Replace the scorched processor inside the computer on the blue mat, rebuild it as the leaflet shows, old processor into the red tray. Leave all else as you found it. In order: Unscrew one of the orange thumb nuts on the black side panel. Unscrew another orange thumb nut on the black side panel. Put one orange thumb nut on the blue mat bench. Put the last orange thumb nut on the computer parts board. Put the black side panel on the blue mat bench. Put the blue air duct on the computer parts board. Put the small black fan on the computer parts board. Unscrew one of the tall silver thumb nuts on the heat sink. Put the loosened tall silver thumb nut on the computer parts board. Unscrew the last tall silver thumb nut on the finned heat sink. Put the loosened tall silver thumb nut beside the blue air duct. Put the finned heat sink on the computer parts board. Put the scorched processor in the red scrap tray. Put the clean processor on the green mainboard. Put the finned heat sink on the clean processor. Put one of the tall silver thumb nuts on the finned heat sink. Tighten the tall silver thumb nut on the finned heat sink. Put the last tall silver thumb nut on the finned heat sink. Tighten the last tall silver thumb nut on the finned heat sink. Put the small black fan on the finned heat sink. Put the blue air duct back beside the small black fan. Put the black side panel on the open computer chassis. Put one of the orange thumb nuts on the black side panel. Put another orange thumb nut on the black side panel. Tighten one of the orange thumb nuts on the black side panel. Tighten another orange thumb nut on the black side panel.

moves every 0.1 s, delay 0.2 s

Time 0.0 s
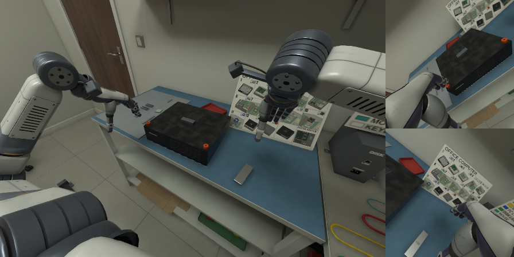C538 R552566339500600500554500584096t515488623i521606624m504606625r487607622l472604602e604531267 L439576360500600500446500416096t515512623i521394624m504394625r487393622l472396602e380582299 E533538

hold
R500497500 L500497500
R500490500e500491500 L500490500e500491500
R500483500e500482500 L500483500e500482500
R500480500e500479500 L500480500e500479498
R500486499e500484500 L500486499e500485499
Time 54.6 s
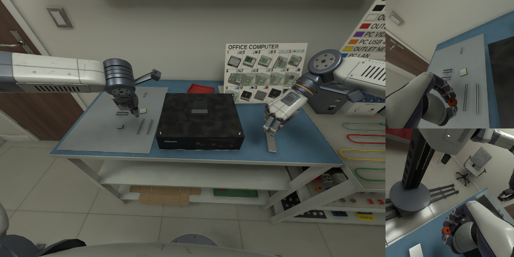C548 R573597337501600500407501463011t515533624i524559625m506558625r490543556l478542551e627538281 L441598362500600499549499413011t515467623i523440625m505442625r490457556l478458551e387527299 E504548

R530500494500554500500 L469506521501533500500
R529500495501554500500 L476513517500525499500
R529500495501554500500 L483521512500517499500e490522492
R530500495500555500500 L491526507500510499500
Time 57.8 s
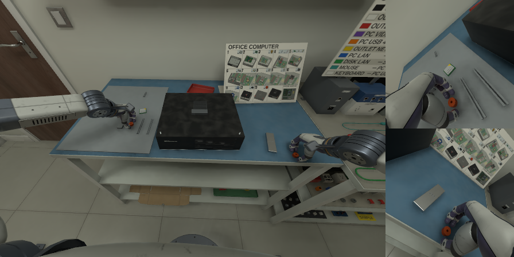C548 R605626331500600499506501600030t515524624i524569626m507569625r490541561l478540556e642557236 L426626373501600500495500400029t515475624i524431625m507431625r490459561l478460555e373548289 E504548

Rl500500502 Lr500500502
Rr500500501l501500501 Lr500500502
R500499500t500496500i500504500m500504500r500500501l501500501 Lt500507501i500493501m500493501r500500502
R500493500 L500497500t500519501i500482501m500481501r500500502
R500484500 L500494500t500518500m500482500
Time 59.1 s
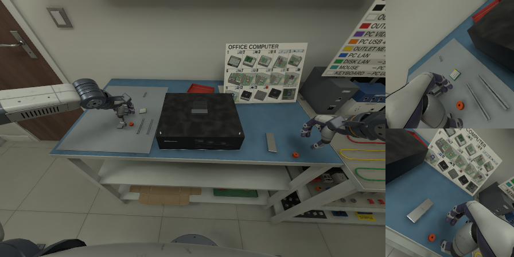C548 R604601332500600500506500600037t515521624i524572626m507573626r490540566l479539560e642557234 L426614373501600500495500400067t515494624i524412626m507412625r490460566l478461559e372545287 E504548

R440493526500499500500 L500477501
R437498526 L499478501500501500500
R437501526500499500500 L497478499500503500500
R438500526500499500500 L495477496500507500500
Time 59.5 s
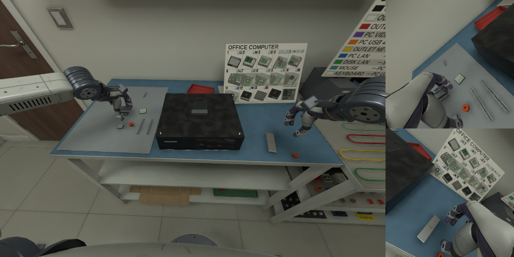C548 R585595340500600500505500600037t515521624i524572626m507573626r490540566l479539560e641548250 L426606373500600500495500400067t515494624i524412626m507412625r490460566l478461559e372542285 E504548

R438500526e467478563 L489481492500513500500
R437500526500499500500e463480559 L483484489500520500500
R437500526e457485557 L478490486500525500500
R437500526501499500500e454488552 L476495484500528500500
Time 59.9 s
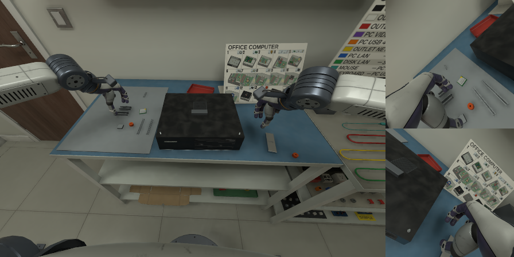C548 R560596350500600499504501600037t515521624i524572626m507573626r490540566l479539560e630538276 L423598371500600500482500402067t515494624i524412626m507412625r490460566l478461559e370542281 E504548

R438500526e451490547 L476499484501529500500
R438500526501499501500e448493543 L476500484501529500500
R437500526500499501500e445496539 L476501484500529500500
R438501525 L476501484500530500500
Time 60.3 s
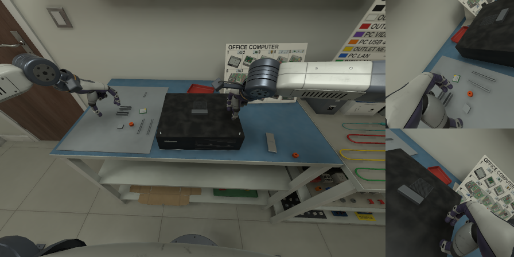C548 R536595360501600500503500600037t515521624i524572626m507573626r490540566l479539560e612533297 L414595365500600500447500415067t515494624i524412626m507412625r490460566l478461559e365546272 E504548

R445506523500499500500 L476501484500530500500
R455510519501499500500 L478500485500528500500
R473509511 L486499490500518500500
hold
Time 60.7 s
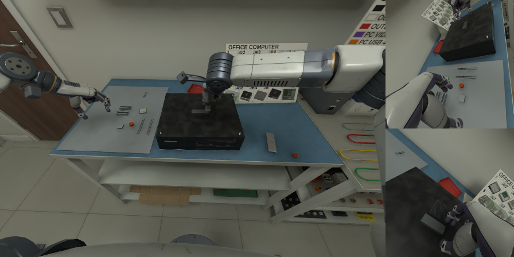C548 R513597369500600499501501600037t515521624i524573626m507573626r490540566l479539560e590533311 L405596358500600500419501442067t515494624i524412626m507412625r490460566l478461559e364549268 E504548

hold
L501500499
hold
R500502500
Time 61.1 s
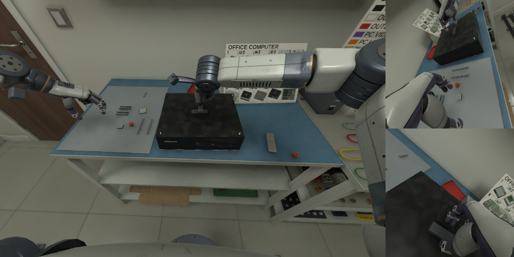C548 R508598371500600500501500600037t515521624i524572626m507573626r490540566l479539560e583535314 L402595357500600500413501451067t515494624i524412626m507412625r490460566l478461559e363550268 E504548

R500504500
R501505499
R501505499
R500506500
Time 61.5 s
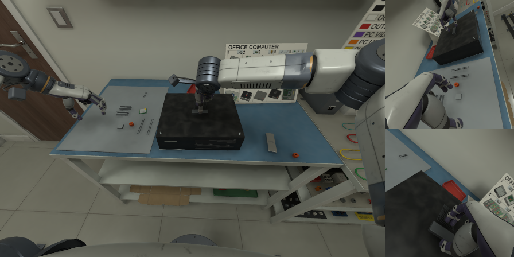C548 R508599371500600500501500600037t515521624i524572626m507573626r490540566l479539560e584535314 L402596357500600500413500451067t515494624i524412626m507412625r490460566l478461559e363550268 E504548

R500506500e500500500
R500506500e499499500
R500506500
R500506500
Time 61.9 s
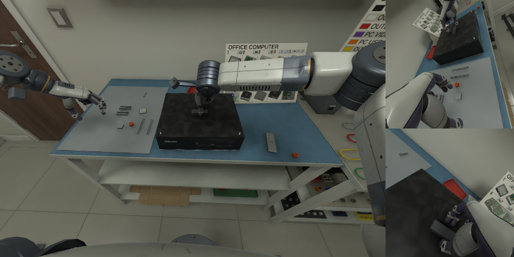C548 R508601371500600500501500600037t515521624i524572626m507573626r490540566l479539560e584536314 L402596357500600500413500451067t515494624i524412626m507412625r490460566l478461559e363550268 E504548

R500505500
R500505500
R500504500
R500504500
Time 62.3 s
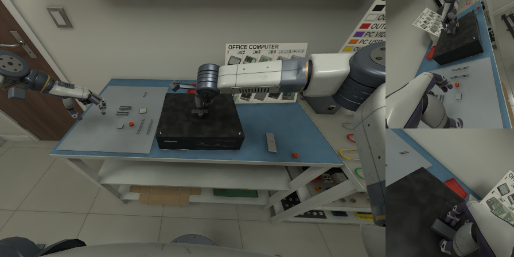C548 R508604371500600500501500600037t515521624i524572626m507573626r490540566l479539560e583536315 L402596357500600500413500451067t515494624i524412626m507412625r490460566l478461559e363550268 E504548

R500504500
R500504500
R500500500
hold
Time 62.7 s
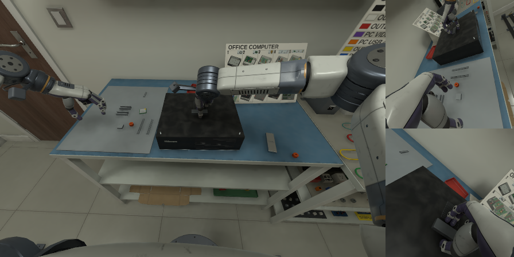C548 R508605371500600500501500600037t515521624i524572625m507573625r490540566l479539560e583537315 L402596357500600500413500451067t515494624i524412626m507412625r490460566l478461559e363550268 E504548

Ri499500500
hold
hold
hold
Rt500501500i500499500m500499500
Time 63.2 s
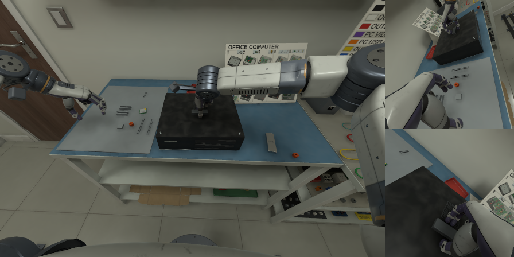C548 R508605371500600500501500600037t515521624i523572625m507573625r490540566l479539560e583537315 L402596357500600500413500451067t515494624i524412626m507412625r490460566l478461559e363550268 E504548

Rt500505500i500495500m500495500
hold
Rt500505500i500495500m500495500
Rt500504500i500495500m500495500
Rt500504500i500495500m500495500
Rt500504500i500495500m500495500
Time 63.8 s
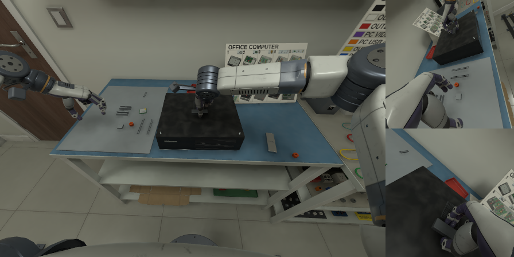C548 R508605371500600500501500600027t515526624i523567626m507567625r490540566l479539560e583537315 L402596357500600500413500451067t515494624i524412626m507412625r490460566l478461559e363550268 E504548

Rt500504500i500499500m500500499
Rt501505499i500496499m499496499
Rt502517495i499490497m499491496r500500497l500500498
Rt503527490i498484495m499485494
Rt503529488i498483494m499484493r500500497l501500497
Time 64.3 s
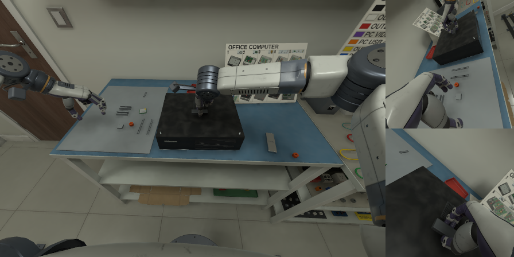C548 R508604371500600500501500600021t515529624i524565626m506565626r490540566l479539560e583537315 L402596357500600500413500451067t515494624i524412626m507412625r490460566l478461559e363550268 E504548

Rt503529488i498483494m499484493r500500497l501500497
Rr500500497
Ri497483494r500500497l500500498
Rr500500497l500500498
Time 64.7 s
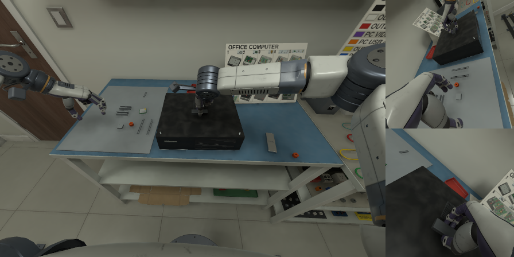C548 R508605371500600500501500600018t515531624i524563626m506564625r490540562l479539556e583537315 L402596357500600500413500451067t515494624i524412626m507412625r490460566l478461559e363550268 E504548

hold
Rr500501497l500501498
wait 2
R501497499r500501499l500501498
R501494499
R500490500
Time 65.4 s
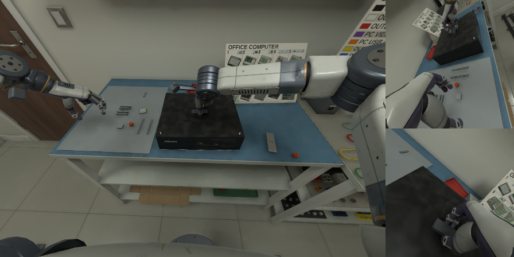C548 R508605371500600500501500600018t515531624i524563626m506564625r490541557l479540553e583537315 L402596357500600500413500451067t515494624i524412626m507412625r490460566l478461559e363550268 E504548

R499487500r499501499
R500482500
R502480500
R512477500
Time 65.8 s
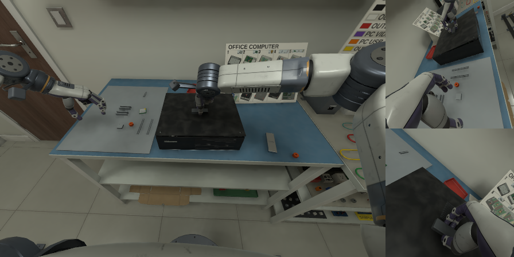C548 R508602371500600500501500600018t515531624i524564626m506564625r490542557l478541551e584536314 L402596356500600500413500451067t515494624i524412626m507412625r490460566l478461559e363550268 E504548

R525482499
R539488500e531495485
R547495499500501500500e536498482
R551497499e538500479
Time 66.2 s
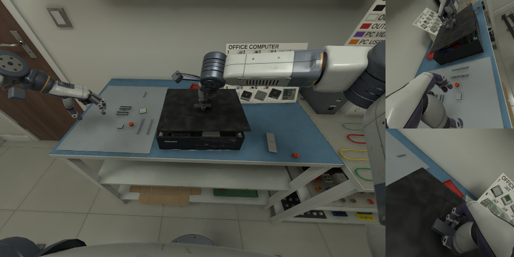C548 R513596371500600500501500600018t515531624i524564626m506564625r490542556l478541551e588533312 L402596356500600500413500451067t515494624i524412626m507412625r490460566l478461559e364550268 E504548

R551498499e538502477
R551497499e536503476
R550497499500501500500e534503475
R550497499e533506474
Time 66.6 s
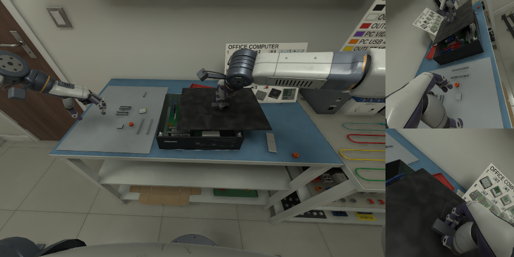C548 R531595371500600500502500600018t515531624i524564626m506564625r490542556l478541551e603533304 L402596356500600500413500451067t515494624i524412626m507412625r490460566l478461559e363550268 E504548

R550498500e531506473
R550498499e528506473
R550497499501501500500e526505472
R551497499e524506472
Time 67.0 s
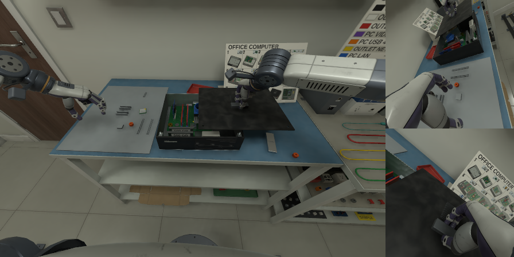C548 R551595371500600499503501600018t515531624i524564626m506564625r490542556l478541551e616536294 L402596356500600500413500451067t515494624i524412626m507412625r490460566l478461559e363550268 E504548

R551497499
R551497499500501500500
R551497500
R549497499
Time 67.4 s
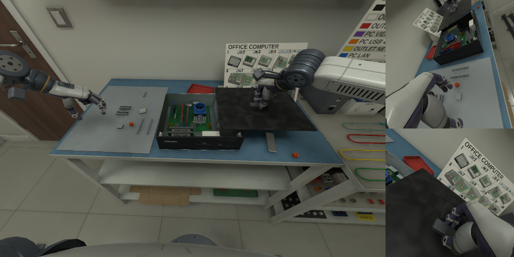C548 R571595371500600500504500600018t515531624i524564626m506564625r490542556l478541551e625538283 L402595356500600500413500451067t515494624i524412626m507412625r490460566l478461559e363550268 E504548

R549498499500501499500e513506478
R550499499e511505480
R547502499e509505483
R537513499501501500500t502529488i497482493m500484493r500501499l500501500e507507487
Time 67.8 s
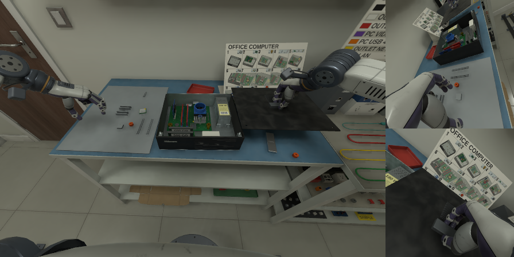C548 R591595371500600499505501600018t515531624i524564626m506564625r490542556l478541551e632542274 L402595356500600500413500451067t515494624i524412626m507412625r490460566l478461559e363550268 E504548

R523523499
R511531499
R503532500
R500533500
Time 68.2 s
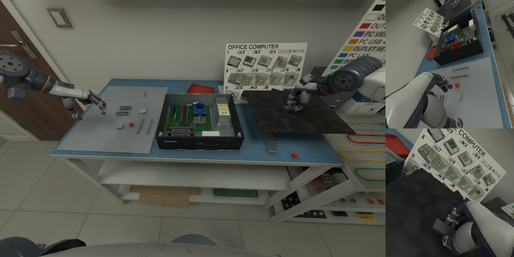C548 R606600371500600500506500600018t514531624i523564626m506564626r490543556l478542551e634545269 L402595356500600500413500451067t515494624i524412626m507412625r490460566l478461559e363550268 E504548

R499530499
R499523499
R499515499
R499510500
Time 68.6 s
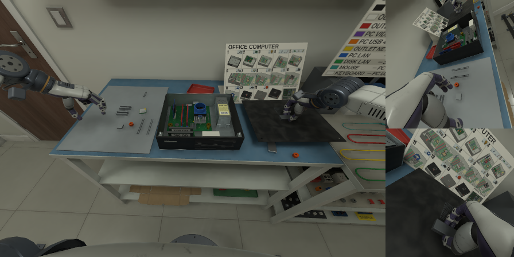C548 R607614370500600500506500600018t513531624i523563626m507564626r490543556l478542551e635549270 L402596356500600500413500451067t515494624i524412626m507412625r490460566l478461559e363550268 E504548

R500509499
R500505500t504528488
hold
hold
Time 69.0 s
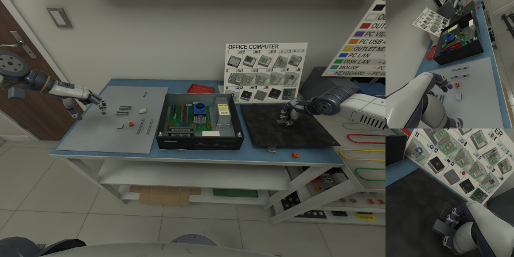C548 R607620370500600500506500600018t513531624i523563626m507564626r490543556l478542551e634551271 L402596356500600500413500451067t515494624i524412626m507412625r490460566l478461559e363550268 E504548

R499497499
hold
hold
hold
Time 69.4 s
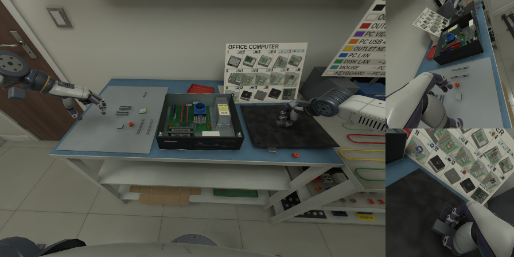C548 R607621371500600500506500600018t514531624i523563626m507564626r490543556l478542551e634551271 L402596356500600500413500451067t515494624i524412626m507412625r490460566l478461559e363550268 E504548

R499496499
hold
hold
Rt505528489
hold
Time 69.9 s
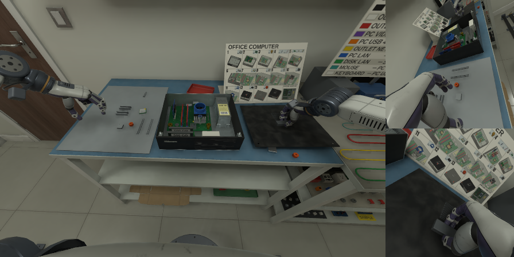C548 R607621370500600500506500600018t514531624i523563626m507564626r490543556l478542551e634551271 L402596356500600500413500451067t515494624i524412626m507412625r490460566l478461559e363550268 E504548

hold
R500498499
R500499499
R500501499
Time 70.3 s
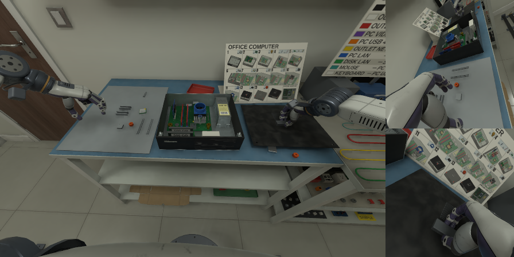C548 R607621370500600500506500600018t515530624i523563626m507564626r490543556l478542551e634551271 L402596356500600500413500451067t515494624i524412626m507412625r490460566l478461559e363550268 E504548

R499501500
R499501500
R499501500
R500501499
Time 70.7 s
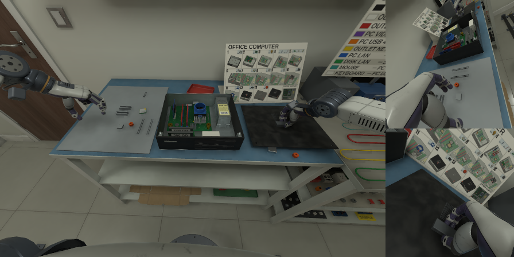C548 R607622370500600500506500600018t515530624i523563626m507563626r490543556l478542551e634552271 L402596356500600500413500451067t515494624i524412626m507412625r490460566l478461559e363550268 E504548

R500501499
R500500500
R499500500
R499501500
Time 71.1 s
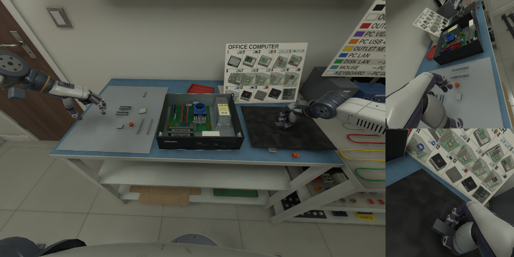C548 R607623370500600500506500600018t515530624i523563626m507563626r490543556l478542551e634552271 L402596356500600500413500451067t515494624i524412626m507412625r490460566l478461559e363550268 E504548

R499501499
R499501499e499498502
R499503499e499497502
R500498500e500500500
